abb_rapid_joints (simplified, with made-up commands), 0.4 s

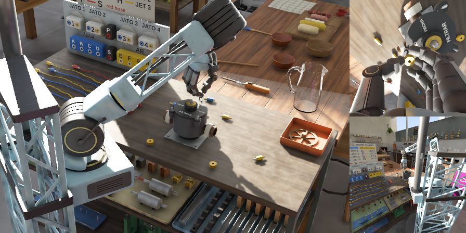R joints 22 50 67 106 -53 62 -111, 643 254 996, 0 -1 -100, -100 6 0, 21, tips 0 -18 175, 30 10 174, 0 26 179, -30 10 175. Torso joints 519. Base. Camera -321 -1158 2010, 43 71 -56, 87 -50 4
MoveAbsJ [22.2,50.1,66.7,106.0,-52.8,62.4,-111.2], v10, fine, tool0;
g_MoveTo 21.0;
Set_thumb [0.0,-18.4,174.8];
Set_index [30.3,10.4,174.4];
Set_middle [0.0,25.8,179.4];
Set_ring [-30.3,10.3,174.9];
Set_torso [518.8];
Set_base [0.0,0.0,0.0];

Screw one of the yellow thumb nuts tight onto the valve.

MoveAbsJ [21.5,51.1,65.3,105.9,-53.9,61.4,-111.0], v40, fine, tool0;
g_MoveTo 6.0;
Set_thumb [0.0,-5.8,170.0];
Set_index [30.3,9.4,174.4];
Set_middle [0.0,2.0,171.4];
Set_ring [-30.3,9.4,174.9];
Set_base [0.0,0.1,0.0];
